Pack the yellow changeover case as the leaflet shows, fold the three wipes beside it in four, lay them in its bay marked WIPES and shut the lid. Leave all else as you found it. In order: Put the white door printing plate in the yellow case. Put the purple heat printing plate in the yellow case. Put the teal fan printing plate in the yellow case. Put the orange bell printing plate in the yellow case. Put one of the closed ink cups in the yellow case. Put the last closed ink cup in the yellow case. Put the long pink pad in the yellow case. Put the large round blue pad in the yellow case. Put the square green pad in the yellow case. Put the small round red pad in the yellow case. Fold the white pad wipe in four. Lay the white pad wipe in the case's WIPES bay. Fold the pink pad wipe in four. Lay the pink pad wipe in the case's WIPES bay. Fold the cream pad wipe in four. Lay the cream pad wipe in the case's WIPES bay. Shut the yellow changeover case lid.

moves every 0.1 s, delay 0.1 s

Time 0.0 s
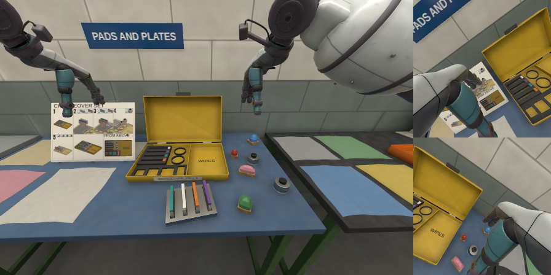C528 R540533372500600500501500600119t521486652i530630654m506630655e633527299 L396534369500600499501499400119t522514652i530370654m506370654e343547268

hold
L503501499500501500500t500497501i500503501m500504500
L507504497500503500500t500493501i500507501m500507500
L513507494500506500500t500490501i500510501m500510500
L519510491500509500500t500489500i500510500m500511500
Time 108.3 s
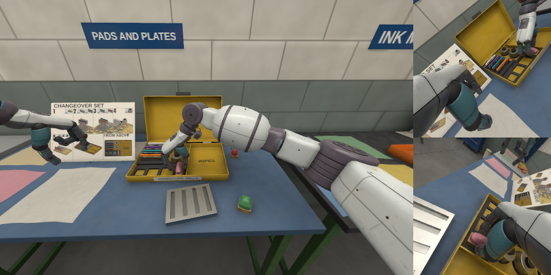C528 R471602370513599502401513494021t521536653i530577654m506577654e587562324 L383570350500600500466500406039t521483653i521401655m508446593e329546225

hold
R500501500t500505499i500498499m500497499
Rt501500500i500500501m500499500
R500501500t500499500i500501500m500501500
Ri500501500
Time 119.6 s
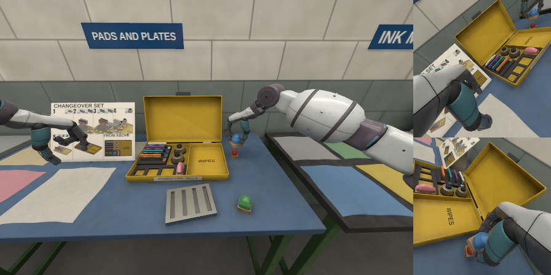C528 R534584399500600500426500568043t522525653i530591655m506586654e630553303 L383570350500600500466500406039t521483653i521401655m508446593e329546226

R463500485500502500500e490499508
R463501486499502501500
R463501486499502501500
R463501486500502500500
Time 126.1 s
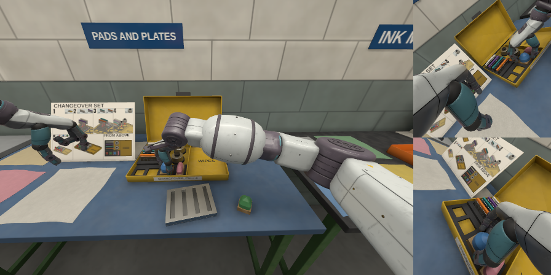C528 R456601370498600501441498581055t521521653i530596655m506596654e585559325 L383570350500600500466500406039t521483653i521401655m508446593e329546225

hold
hold
hold
R500494500t500499500i500501500m500501500
R500487500
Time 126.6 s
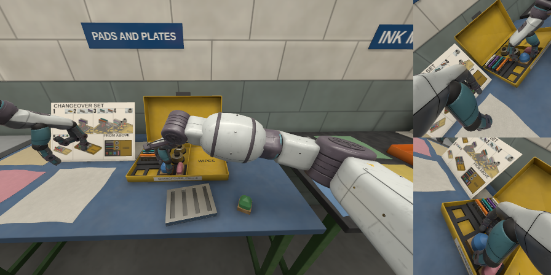C528 R457600370498600501441498581055t521521653i530596655m506596654e586559325 L383570350500600500466500406039t521483653i521401655m508446593e329546225

R501477499
R503472497500501500500t500499500
R511474494500504500500e508484499
R520482489500508500500e516488496
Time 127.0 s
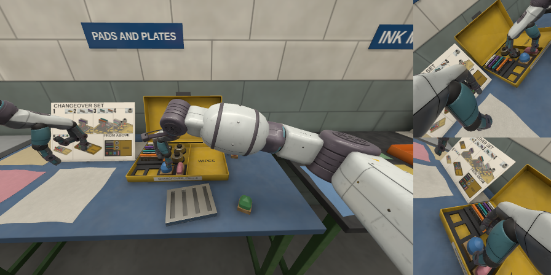C528 R458590370497600501442498582056t521520653i530597655m506596654e586555326 L383570350500600500466500406039t521483653i521401655m508446593e329546225

R529489485500511500500e521492494
R534496482499512500500e525496492
R537500481499513499500e528497490
R538500481499514499500e527497489
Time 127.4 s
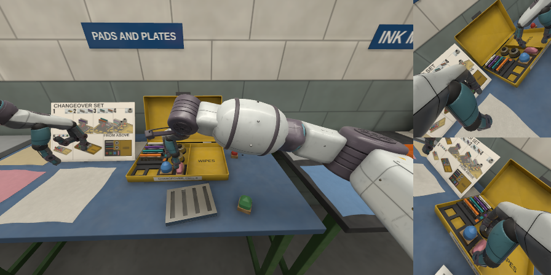C528 R472587362497600501459498591057t521520653i530597655m506596654e598551322 L383570350501600500466501406039t521483653i521401655m508446593e329546225

R537500480499514499500e526498489
R537500480499514499500e525498489
R537500480499514499500e523498489
R538500480499514499500e523498488
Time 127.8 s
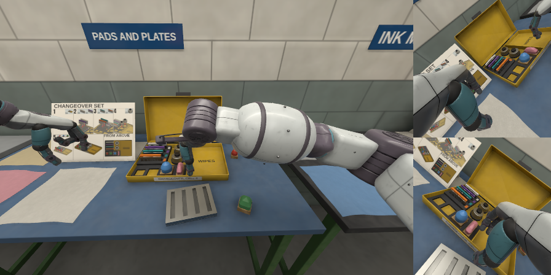C528 R486587355497600502476498597057t521520653i530597655m506596654e606551318 L383570350501600500466501406039t521483653i521401655m508446593e329546225

R538500480499514499500e523498487
R537500480499514499500e522497487
R537501480498514498500e520497488
R538501480498514498500e520498487
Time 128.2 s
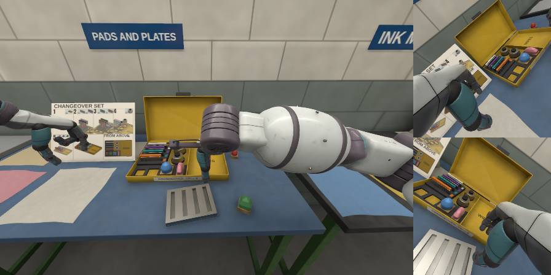C528 R504586345498600502499498600057t521519653i530597655m506596654e619550311 L383570350500600500466501406039t521483653i521401655m508446593e329546225

R538500481499514498500e521498486
R537500481499514499500e521496485
R537501480499514499500e523484483
R537501480498514499500e523470481
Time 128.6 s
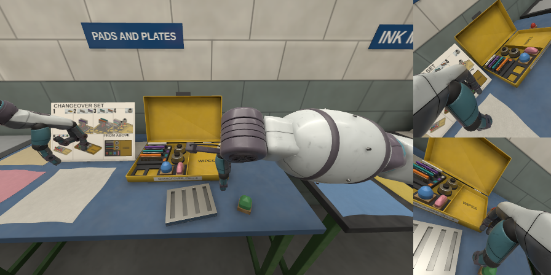C528 R518586338498600501516499599057t521519653i530597655m506596654e626550306 L383570350501600500466501406039t521483653i521401655m508446593e329545225

R536501481499513499500e523465479
R533505483499512499500e522470479
R524513488499509499500e513486486
R514519493499506499500
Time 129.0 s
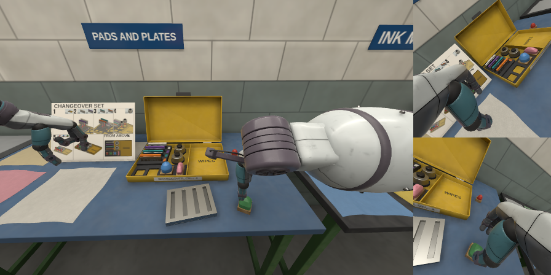C528 R532588331499600501534499594057t521519653i530597655m506596654e637538297 L383570350501600500466501406039t521483653i521401655m508446593e329546226

R506521497
R502516500
R500508500
R500503499
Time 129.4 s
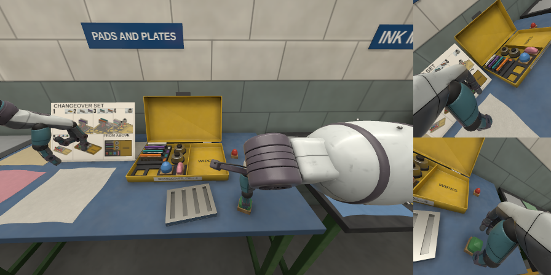C528 R535595329500600500537500593057t521519653i530597655m506596654e639540295 L383570350500600500466500406039t521483653i521401655m508446593e329546225

hold
hold
R500502501t500502500i500498500m500498500
R500504502t500504500m500499500
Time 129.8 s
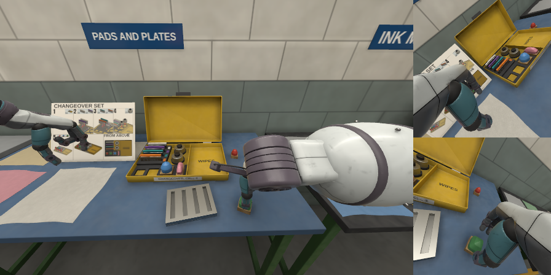C528 R535596329500600500537500593057t521520653i530597655m506596654e639541295 L383570350500600500466500406039t521483653i521401655m508446593e329546225

R500508502t500501500m500499500
R500510502
R500511502t500499500
R500511501e500503500
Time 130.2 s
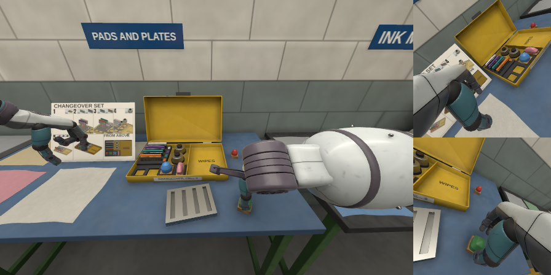C528 R535599330500600500537500593054t521521653i530595655m506595654e639543295 L383570350500600500466500406039t521483653i521401655m508446593e329546225

R500512500
R500511500
R500509500
R500506500
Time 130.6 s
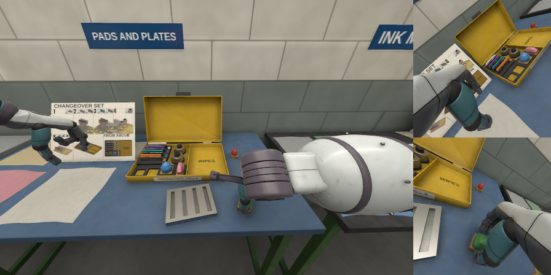C528 R535604330500600500537500593054t521521653i530595655m506595654e639545296 L383570350500600500466500406039t521483653i521401655m508446593e329546225

hold
hold
hold
Rt500503500i500496500m500497500
Rt500505500i500495500m500495500
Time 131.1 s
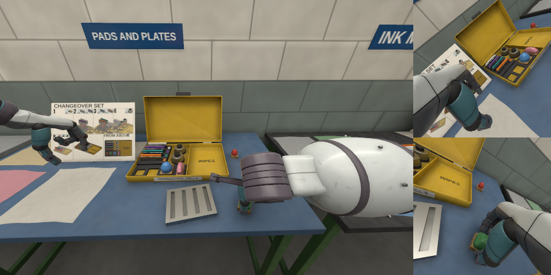C528 R535605330500600500537500593054t521521653i530595655m506595654e639546296 L383570350500600500466500406039t521483653i521401655m508446593e329546225

Ri500495500m500495500
Rt500504500i500495500m500495500
Rt500503500i500495500m500495500
Rt500503500i500495500m500495500
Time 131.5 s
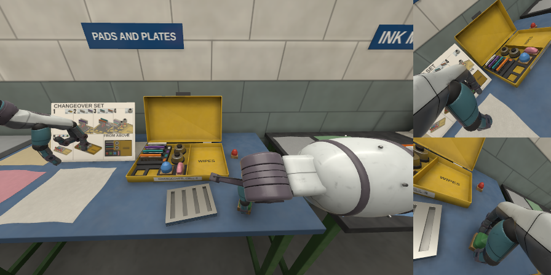C528 R535605330500600500537500593042t521526653i530588655m506589654e639546295 L383570350500600500466500406039t521483653i521401655m508446593e329546225

Rt500504500i500495500m500495500
Rt500499500i500494500m500495500
Ri500499500m500495500
Rt500503499i500498499m500500499
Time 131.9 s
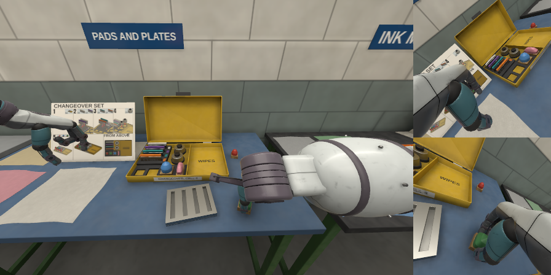C528 R535605330500600500537500593037t521526653i530583655m506583655e639546295 L383570350500600500466500406039t521483653i521401655m508446593e329546225

Rt501510498i500496498m500500499
Rt501515498i500493498m500499499
Rm500497499
Rt501512498i499492498
